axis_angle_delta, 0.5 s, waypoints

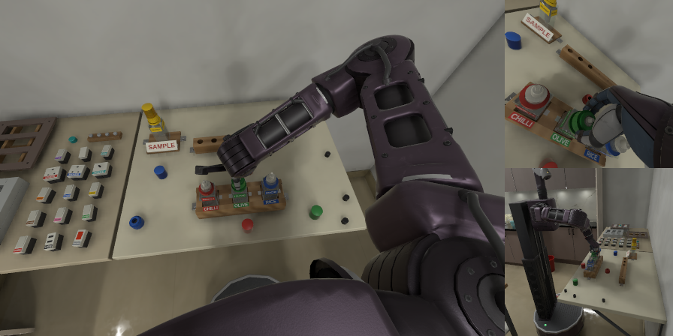R 404 -80 141, -20 8 -98, 92 -33 -21, 30, tips 12 17 104, 20 60 105, 6 60 105, -8 35 47, -18 35 43. Base. Head -19 58. Camera 117 -25 660, 51 -17 -84, -32 -95 0

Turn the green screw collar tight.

position: 0.0 0.0 0.0; rotation: -0.01 0.01 -1.00 35.1; gripper: 1.6; thumb: 0.2 1.3 -0.3; index: -0.1 -0.7 -0.2; middle: 0.0 -0.6 -0.2; ring: 0.0 0.0 0.0; little: 0.0 0.0 0.0
head: 0.1 0.0
